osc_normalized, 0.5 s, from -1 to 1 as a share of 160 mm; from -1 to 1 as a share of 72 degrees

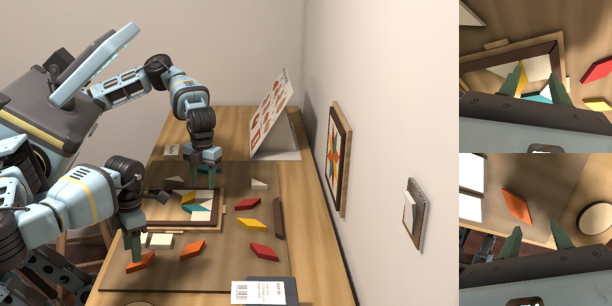R 368 -343 899, 1 0 -100, 47 -88 0, 52. L 526 47 890, 0 0 -100, 87 -48 0, 51. Base. Camera 594 -1408 1600, 1 92 -39, 100 -1 -1

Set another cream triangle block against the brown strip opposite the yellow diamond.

[0.000, 0.000, 0.000, 0.000, 0.000, 0.000, 0.05, 0.514, 0.240, 0.001, 0.005, 0.003, 0.483, 0.07, 0.000, 0.000, 0.000]
